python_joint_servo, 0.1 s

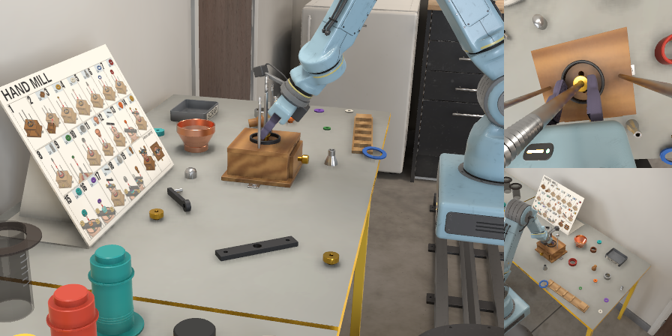R joints -7 28 13 126 -121 20 -57, 557 115 856, 58 -1 -81, 0 -100 1, 33. Torso joints 427. Base. Camera 232 1560 1312, 23 -91 -35, -97 -25 2
arm.servo_j([-0.115, 0.483, 0.222, 2.193, -2.106, 0.351, -0.998])
arm.gripper.move(0.033)
torso.move(0.427)
base.move(0.000, 0.000, 0.000)

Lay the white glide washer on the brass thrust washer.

arm.servo_j([-0.125, 0.450, 0.205, 2.206, -2.063, 0.328, -1.028])
arm.gripper.move(0.041)
